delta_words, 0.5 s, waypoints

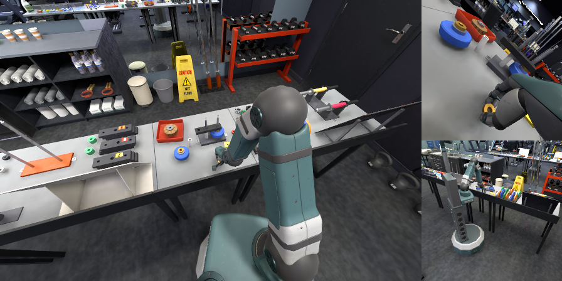R 50 749 431, 0 100 0, -29 0 96, 21, tips 15 27 124, 21 61 125, 4 65 125. Base. Head 11 53. Camera 1543, 0 79 61, 100 0 0

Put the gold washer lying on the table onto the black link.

R left 1 up 32 away 15 tipaway 0 close 15t500506499i500496499m501497499 B500500501
